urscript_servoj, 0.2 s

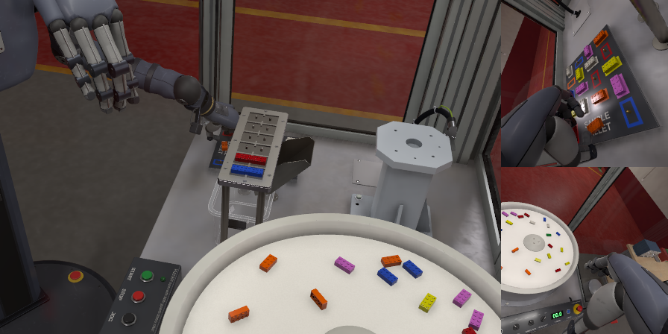R joints 118 10 -80 65 -102 94 -126, 611 -11 1379, 0 0 -100, 100 0 0, 96, tips 15 -12 123, 21 106 124, 4 106 125, -13 107 122, -28 104 102. L joints -37 12 38 105 -3 -54 30, 164 588 760, -25 18 -95, -59 -81 0, 13, tips 17 -27 107, 17 -67 108, 7 -44 74, -10 -40 66, -22 -39 60. Torso joints 783. Base. Camera 1146 -297 1721, -55 56 -62, 68 73 6
servoj([2.0595, 0.1795, -1.3924, 1.1388, -1.7739, 1.6403, -2.2034]) # right
rq_move(0) # right
set_thumb([0.015, -0.012, 0.123]) # right
set_index([0.021, 0.106, 0.124]) # right
set_middle([0.004, 0.106, 0.125]) # right
set_ring([-0.013, 0.107, 0.122]) # right
set_little([-0.028, 0.104, 0.102]) # right
servoj([-0.6514, 0.2116, 0.6578, 1.8263, -0.0582, -0.9407, 0.5174]) # left
rq_move(220) # left
set_thumb([0.017, -0.027, 0.107]) # left
set_index([0.017, -0.067, 0.108]) # left
set_middle([0.007, -0.044, 0.074]) # left
set_ring([-0.010, -0.040, 0.066]) # left
set_little([-0.022, -0.039, 0.060]) # left
set_torso([0.783])
set_base([0.000, 0.000, 0.0000])

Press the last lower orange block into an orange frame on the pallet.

set_middle([0.007, -0.044, 0.073]) # left
set_ring([-0.010, -0.040, 0.065]) # left
set_little([-0.021, -0.039, 0.059]) # left
set_base([0.000, 0.000, 0.0003])
